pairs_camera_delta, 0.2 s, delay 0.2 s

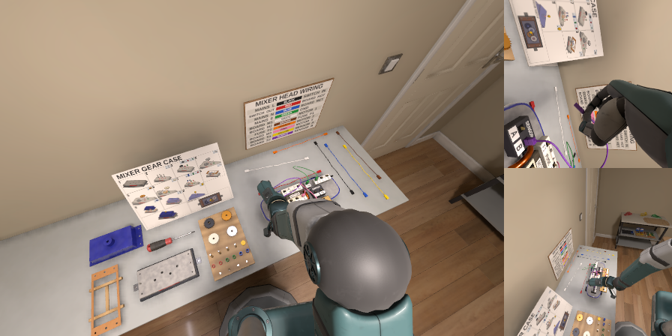R 78 83 790, 34 -1 94, -64 -74 22, 0, tips 18 41 107, 19 51 108, 7 45 63. Base. Head 82 58. Camera 930, 0 -53 -85

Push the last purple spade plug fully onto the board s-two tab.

position x=+45 y=+37 z=-25 rotation rx=+11.8 ry=+15.8 rz=-22.1 thumb thumb_x=+5 thumb_y=+26 thumb_z=-23 index index_x=+6 index_y=-24 index_z=-22 middle middle_x=+0 middle_y=+0 middle_z=+0
